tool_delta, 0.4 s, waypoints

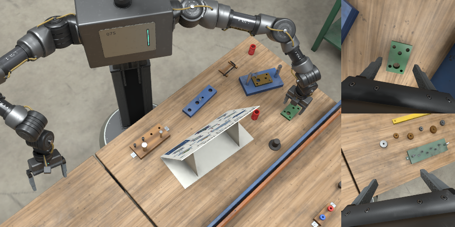R -447 1407 480, -2 91 -42, -81 -26 -53, 110. L 618 1629 936, 0 100 0, 72 0 -69, 80. Base. Camera 1679, 1 88 48, 100 -1 0

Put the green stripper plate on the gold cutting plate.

R500500500 L500500535499500500500 B500500500
